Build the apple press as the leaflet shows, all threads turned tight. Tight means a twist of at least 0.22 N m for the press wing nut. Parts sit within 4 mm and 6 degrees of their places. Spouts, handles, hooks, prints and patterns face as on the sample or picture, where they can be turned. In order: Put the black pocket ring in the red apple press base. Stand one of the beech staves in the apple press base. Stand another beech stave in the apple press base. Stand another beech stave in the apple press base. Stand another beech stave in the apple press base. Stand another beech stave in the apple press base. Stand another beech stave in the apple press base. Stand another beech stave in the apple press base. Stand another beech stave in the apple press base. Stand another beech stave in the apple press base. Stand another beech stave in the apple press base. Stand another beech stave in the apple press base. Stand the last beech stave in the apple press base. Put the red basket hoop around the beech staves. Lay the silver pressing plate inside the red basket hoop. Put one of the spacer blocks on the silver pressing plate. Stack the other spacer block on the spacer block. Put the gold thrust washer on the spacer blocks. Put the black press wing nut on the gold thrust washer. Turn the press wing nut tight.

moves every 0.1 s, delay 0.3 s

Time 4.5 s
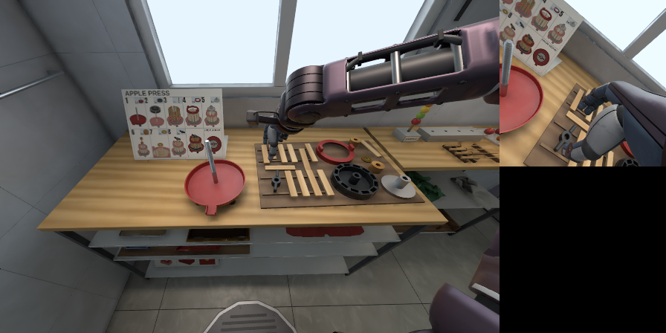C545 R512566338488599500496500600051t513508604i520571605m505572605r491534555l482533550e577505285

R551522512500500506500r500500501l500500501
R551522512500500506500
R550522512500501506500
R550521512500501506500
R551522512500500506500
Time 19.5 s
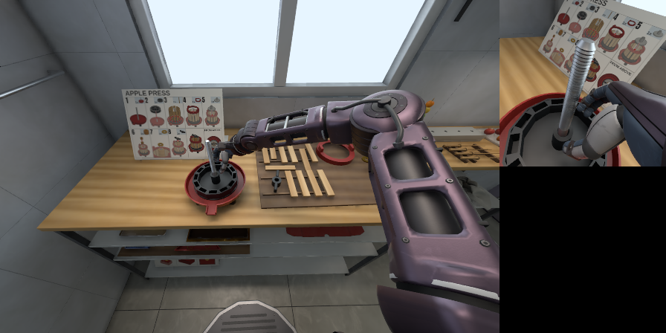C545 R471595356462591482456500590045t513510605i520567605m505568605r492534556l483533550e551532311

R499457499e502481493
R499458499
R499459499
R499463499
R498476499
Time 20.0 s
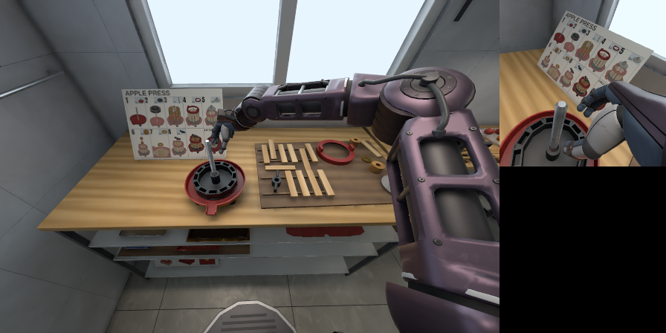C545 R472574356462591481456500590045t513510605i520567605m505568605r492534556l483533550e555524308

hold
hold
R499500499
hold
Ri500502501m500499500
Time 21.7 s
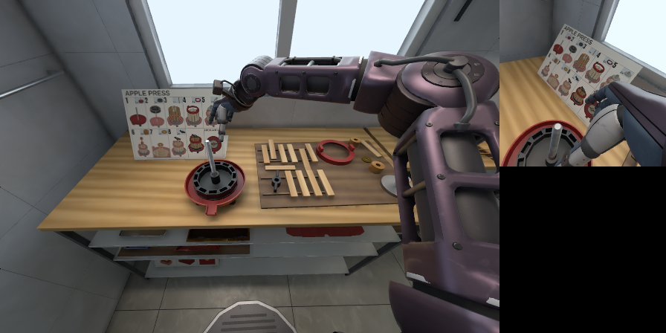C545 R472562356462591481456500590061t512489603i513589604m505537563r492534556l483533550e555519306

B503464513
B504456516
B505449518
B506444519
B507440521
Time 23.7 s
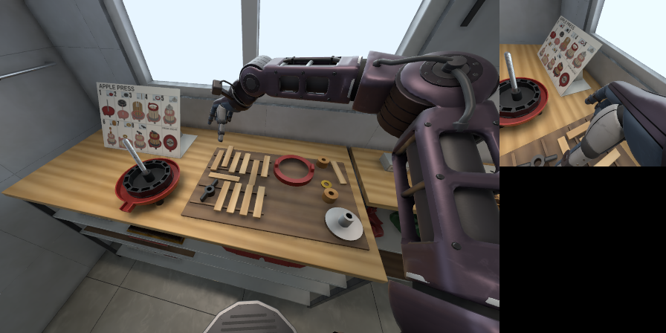C545 R471562356462590481456500590061t512489603i513589604m505537563r492534556l483533550e554519306

hold
hold
hold
hold
hold
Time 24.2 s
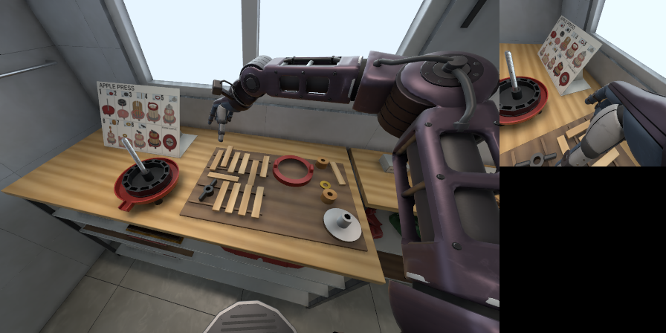C545 R471562356462591481456500590061t512489603i513589604m505537563r492534556l483533550e555519306

R515506499504496497500t500511501i500490501
R532514498508492495500t500512501i500489501
R546519498511489493500t500515501i500487501
R550521498512488492500t500512500i500487500e539512488
R551522498513487491500t500513500i500487500e539514486
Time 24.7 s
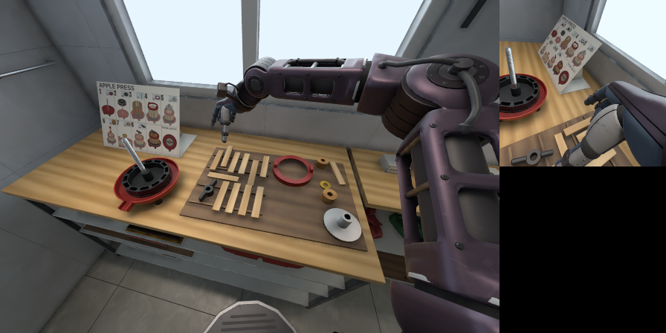C545 R476564356465592483453498588053t513494604i513583605m505537563r492534556l483533550e557520306

R550522497513487491500t500512500i500488500e538516484
R550522498513487491500t500505500i500497500m500500499e536518483
R550522498512487491500t501513498i501489498m500500498r500500498l500500499e535519481
R551522498512487491500t500501500i499498500m500499500r499500500l500500501e534521479
R551523497512487491500t500501500i500497500e532521477
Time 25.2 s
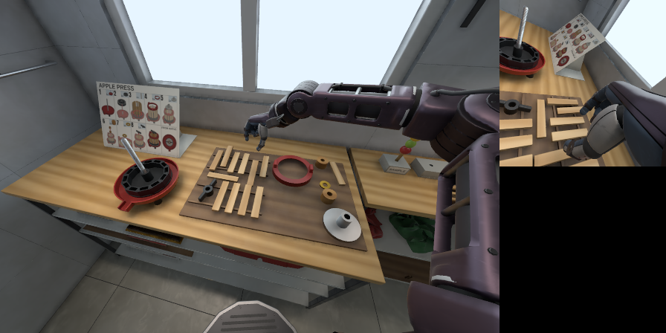C545 R501575356480598498434488574025t513513605i513564605m505537563r492534556l483533550e576527300

R551522498513488491500t501509498i501490498m500500499r500500499l500500499
R550522498513488491500t500499500i500501500m500501500r501500500l500499500
R550523498513487491500l500499500
R551523497512487491500m500500501r500500501l500500501
R552523498512487491500
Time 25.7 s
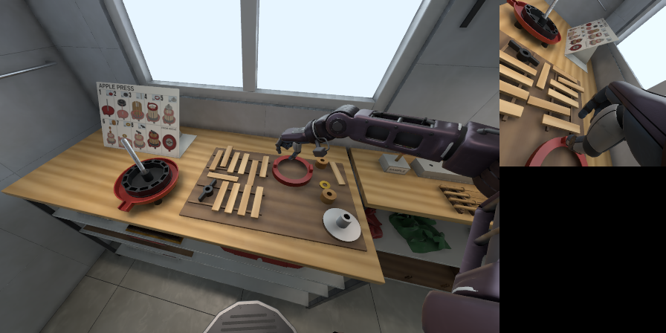C545 R528586356493598517418484555012t513521604i514556604m505536561r491534555l482533549e593537289

R552522498513487491500
R551523498513487491500
R551523498513487491500e511512480
R552523498513487491500
R550522498513487491500
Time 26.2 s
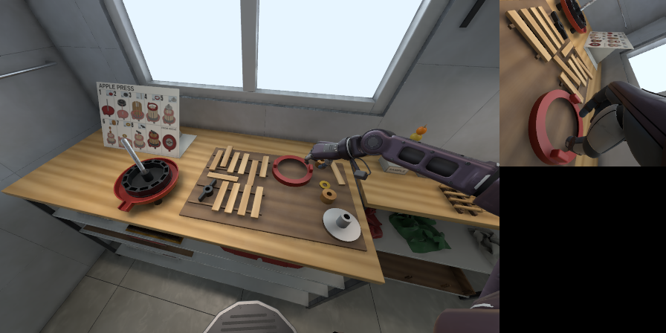C545 R555598356501593538406488532020t513517604i513561605m505537562r492534556l482533550e603548276

R547521498512488492500
R540518499510490493500
R525511500507493495500
hold
hold
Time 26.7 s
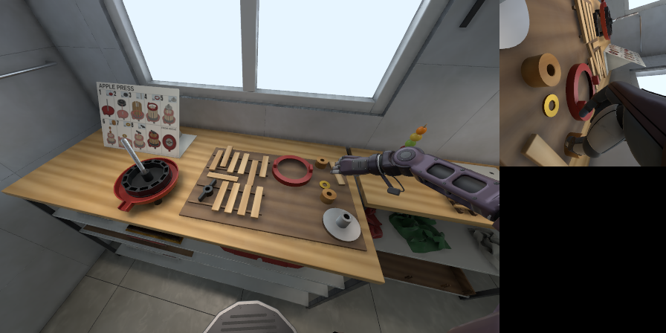C545 R580609356503582557400497509020t513517604i513561605m505537562r492534556l482533550e607555268

hold
hold
R502509499
R504518500500498499500
R504521500
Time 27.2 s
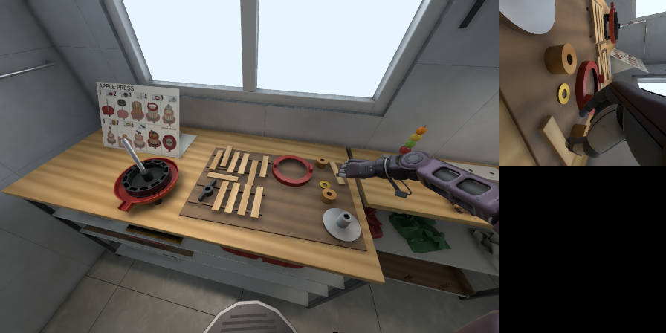C545 R585611356503579561400500505020t513517604i513561605m505537562r492534556l482533550e607557267

R502518500
R501515499
R499513499
R499509499
hold
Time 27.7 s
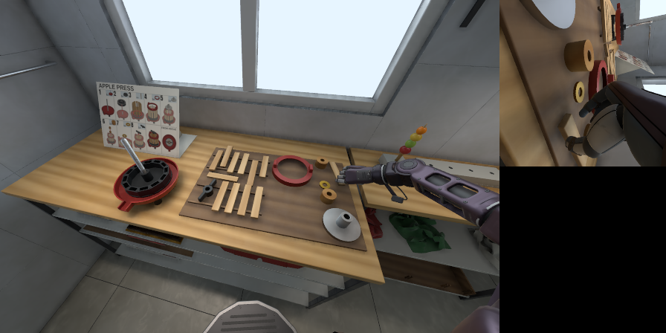C545 R587620356502580561400500503020t513517604i513561605m505537562r492534556l482533550e606560269

hold
hold
Rt500505500i500496500
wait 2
Rt500504500i500496500
Ri500496500
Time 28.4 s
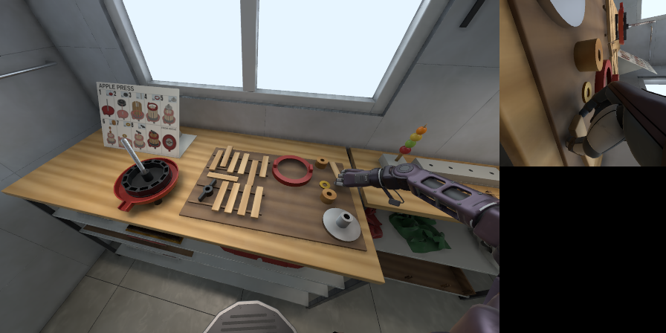C545 R587623356502579561400501503019t513517604i513561605m505537562r492534556l482533550e605562270

Rt500499500i499500500
Rt500502499i500498499m500500499r500500499l500500499
Rm500500498r500500498l500500498
R499494500t500504500i500496500
R499486501m500500498r500500498l500500498
R499477502500499500500r500501498e502489499
R498472505i501496499m500500499e501488502
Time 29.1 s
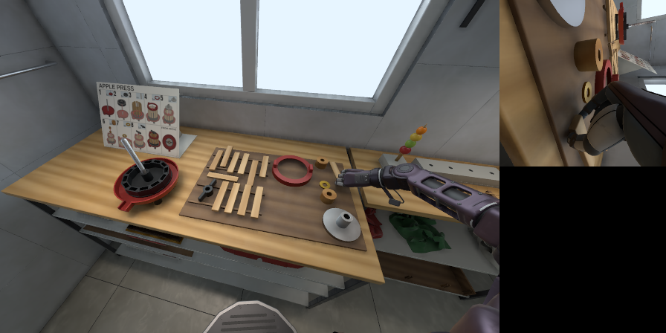C545 R587623356502580561400501503013t513521604i513558605m505537561r492534554l482533549e605562270

R498469508m500500499e499488504
R499468512
R499469516
R499472520
R500474523
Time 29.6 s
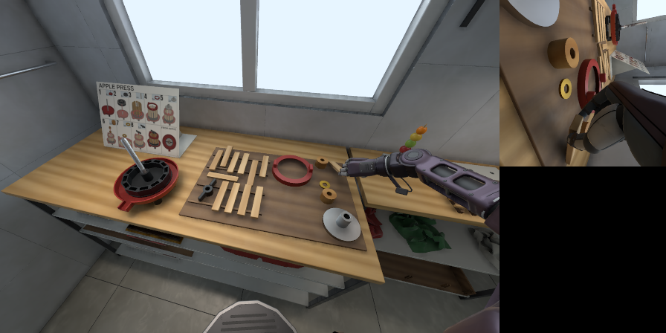C545 R587611359502580561400500502013t513521605i513557605m505536559r492534552l482533547e606558270

R500477525
R499476523
R499472517
R499467510
R499465503
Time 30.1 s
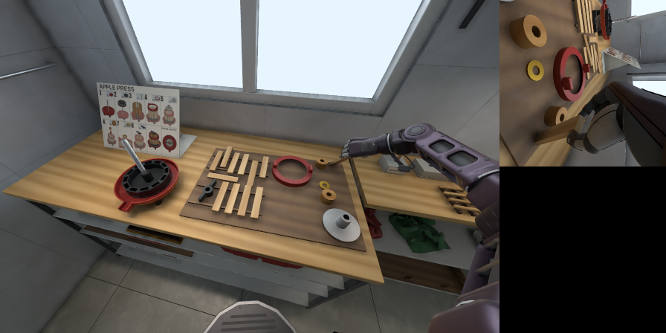C545 R587598370501580560400500502013t513521605i513557605m505536559r492534552l482533547e601554279

R499472499
R499485498
R500495499
hold
hold
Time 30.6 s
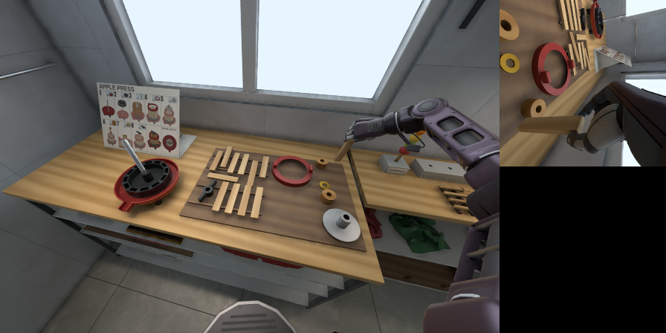C545 R587583374501580560400500502013t513521605i513557605m505536559r492534552l482533547e598549285

R498490499t500506498i500496499e499493500
R498481499t501510497i501492498m500500498r500500498l501501498e499490501
R499483499m500500497e499493501
Ri501491498r500500498e499497500
Rm500500497r500500498l500500498
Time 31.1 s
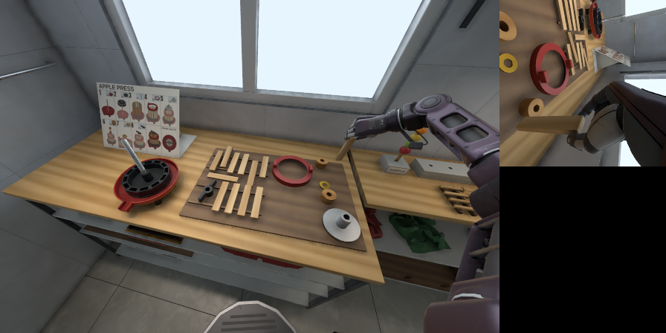C545 R587580374502580561400500502012t513522604i513557605m505536559r492534552l482533547e597547284

Rr500500498
hold
Rm500501498r500501498l500501499 B499503500
B497513500
B494526500
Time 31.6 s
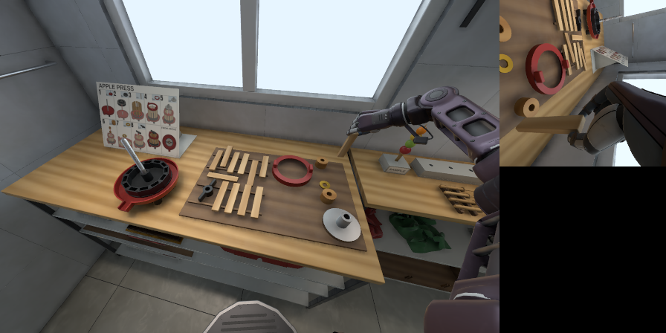C545 R587577374502580561400500502012t513523604i513557605m505537554r492534549l482534544e597545285

B492540499
B489550499
B487558499
B486562500
B487563500
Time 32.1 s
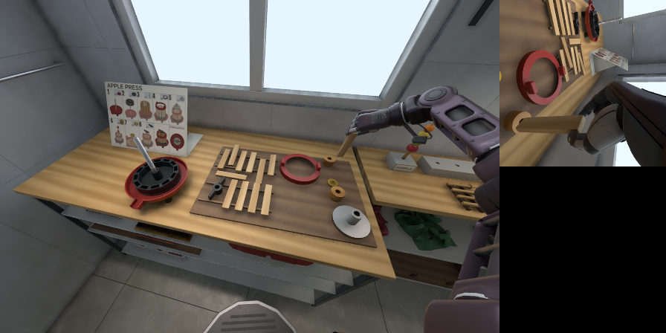C545 R586577374501580561400500502012t513523604i513557605m505538553r492535547l482535543e599545285

B488559500
B489553499
B490544499
B493531499
B496518500
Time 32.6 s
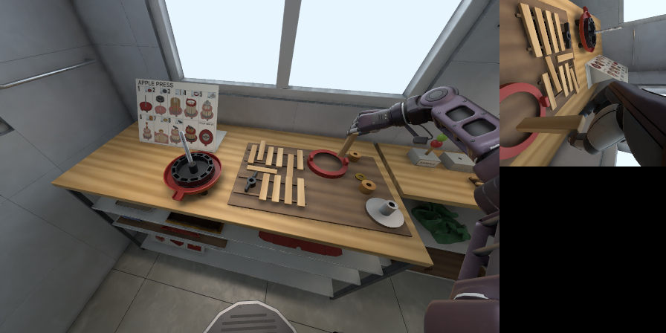C545 R587577374502580561400501502012t513523604i513557605m505538553r492535547l482535543e601545286

hold
R502501501500500501500
hold
R498499499
hold
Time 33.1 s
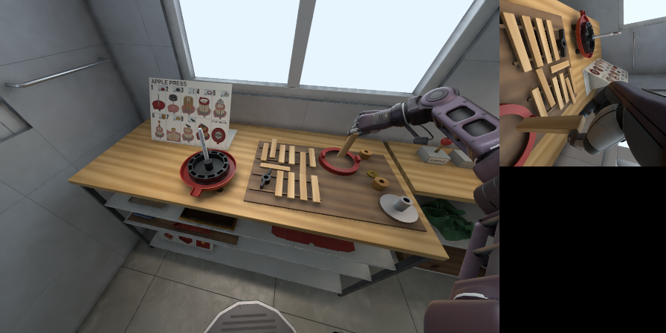C545 R587577374502580561400500502012t513523604i513557605m505538553r492535547l482535543e598545285

hold
hold
hold
R482499495499499500500
R464498491499497500500
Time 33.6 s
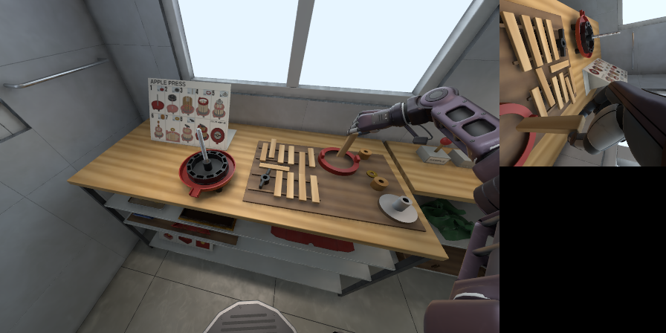C545 R587577374501579561400500502012t513523604i513557605m505538553r492535547l482535543e597545285

R452497488498496500500
R449497488498496500500
R446498487498496500500e501494498
R446498487498495500500e498493502
R445498487498495500500e496494504
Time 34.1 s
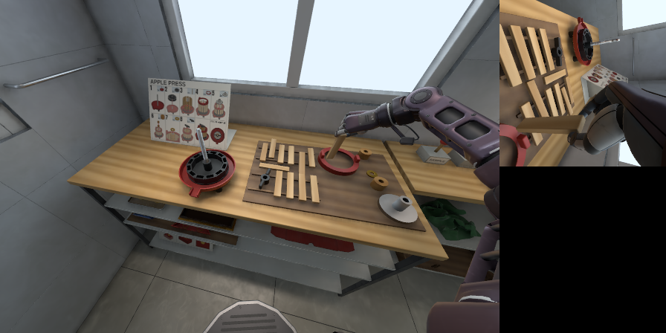C545 R573577371499581559400500498012t513523604i513557605m505538553r492535547l482535543e599545282

R445498487498495500500e493496509
R445498487498496501500e491494511
R445498487497496501500e489492512
R446498487498496500500e487492514
R446498488498495500500e484491516
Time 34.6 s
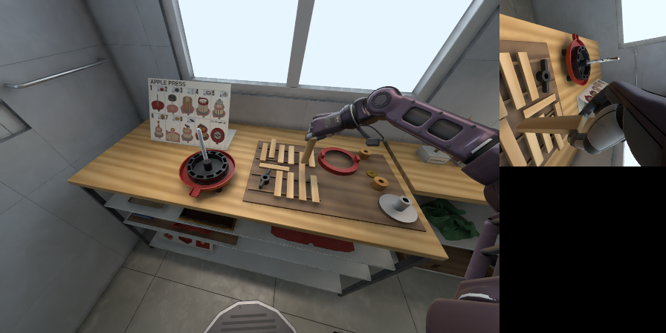C545 R546576365495583556400500491012t513523604i513557605m505538553r492535547l482535543e598542284

R446498487498495500500
R446498487498495500500
R446498487498496500500
R446498487498496501500t500508498i502490497r499501499l500501499e473490520
R446498487498496501500e470487519
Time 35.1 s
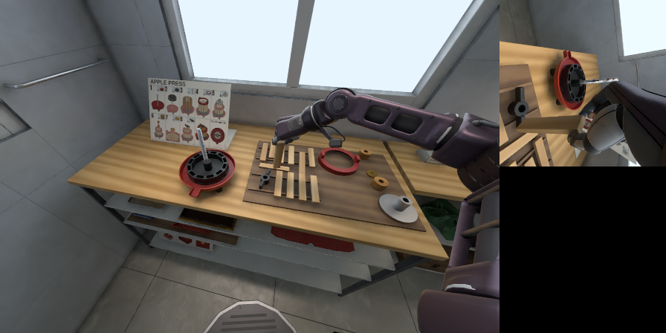C545 R518576358491585552401500483012t513523604i513557605m505538553r492535547l482535543e590538292

R446498487498495500500
R446498487498495500500
R446497488498496500500t500509498i500492498
R446498488498496500500e460492516
R447499489498496500500e459493514
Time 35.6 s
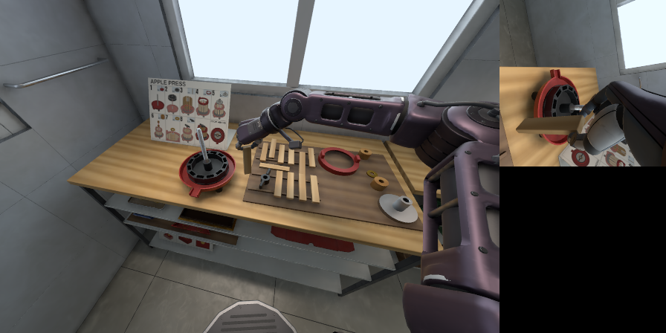C545 R491575352487587548403499476012t512522604i514556605m505538553r491536547l482536543e576532302

R452500495498496501500e461499512
R459501503499497501500
R473502513
R485503518
R494502514500500500500
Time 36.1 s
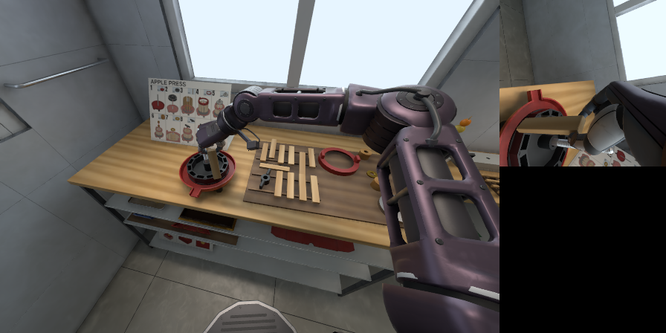C545 R466575348484589543405497469012t512522604i512556605m505538553r491536547l481536543e556529310

hold
hold
hold
hold
R499500499
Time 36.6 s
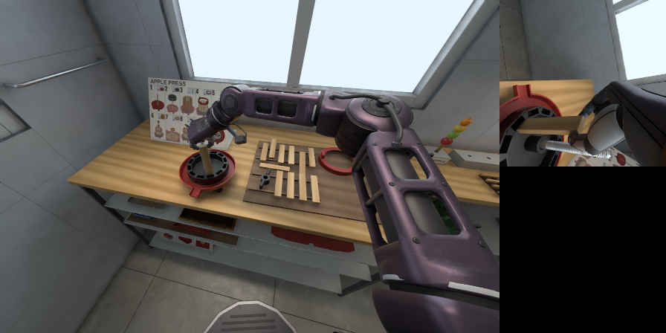C545 R460576354483589543405497468012t512522604i512556605m505538553r491536547l481536543e546534312

hold
R499500498498499499500
R500501497497499499500
R499502497
R499504498
R499504499
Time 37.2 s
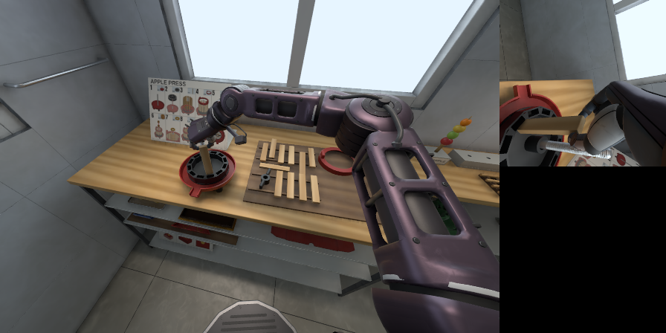C545 R460576354483589542405497468012t512522604i512556605m505538553r491536547l481536543e546534312

R499505499
R499505499
R499506498
R500505498
R500505499
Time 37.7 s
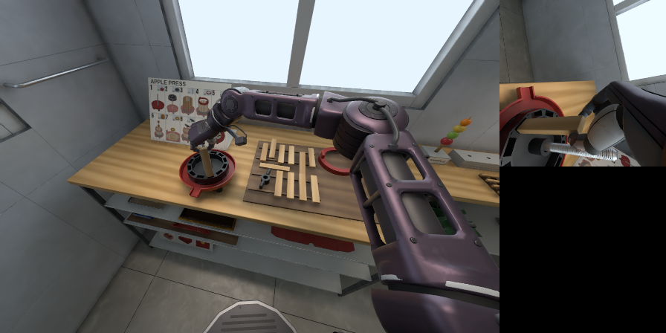C545 R460578353483590540405497468012t512522604i512556605m505538553r491536547l481536543e546535313

R499505499
R499506499
R499506499
R499505499t502510498
R499505499
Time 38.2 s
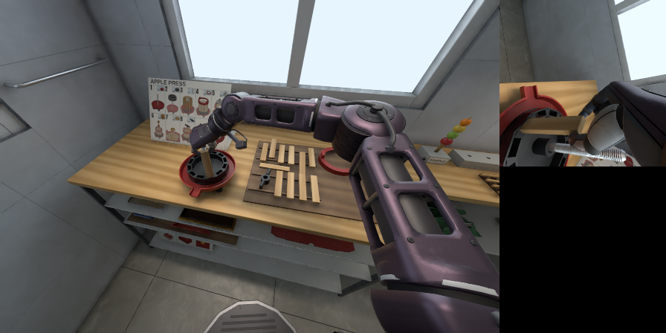C545 R460581353484590540405497468012t512522604i512556605m505538553r491536547l481536543e546537313

R499505498
hold
hold
hold
R495500498500506500500e495488499
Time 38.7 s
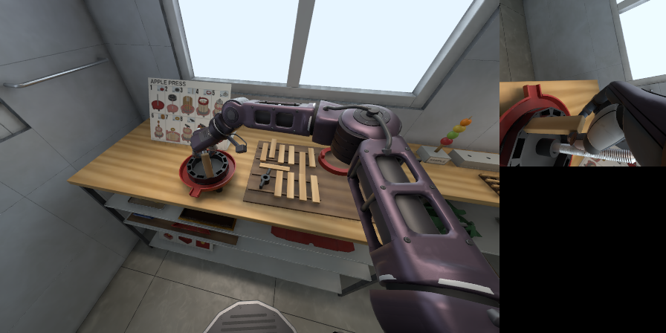C545 R460584353484590540405497468012t513522604i512556605m505538553r491536547l481536543e546539313

R491500497500513500500
R488499496500517499500
R487499497500517500500
R487499498500517500500e480476494
R488499498500517500500e480480494
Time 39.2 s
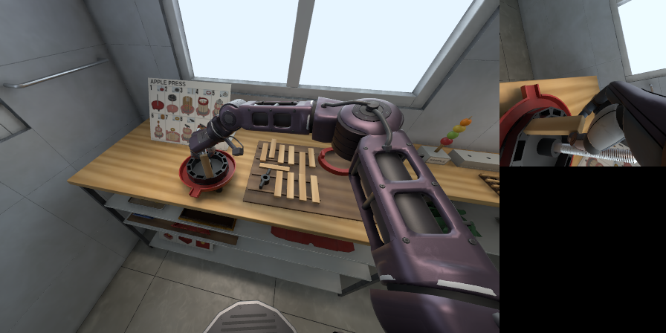C545 R459585353487590541403497476012t512522604i512556605m505538553r491536547l481536543e544535313

R488499499500518500500e479485495
R487499500500518500500e480491496
R487499500500518501500e482500499
R489499501501517501500e485504500
R493499501501511501500e491504501
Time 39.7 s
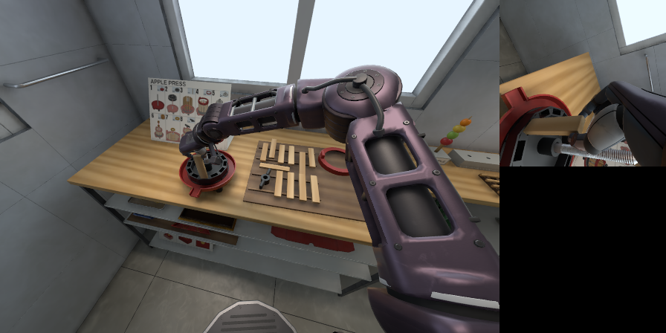C545 R454585352500590543400498506012t512522604i512556605m505538553r491536547l481536543e535524310

R497499500500504500500
R501499498500498500500
R503500497500496500500
R502500498500496500500
hold
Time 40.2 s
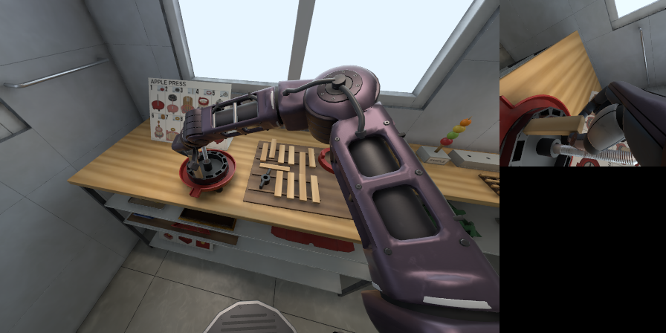C545 R450585353509590542404497527012t512522604i512556605m505538553r491536547l481536543e529524310

hold
hold
hold
hold
hold
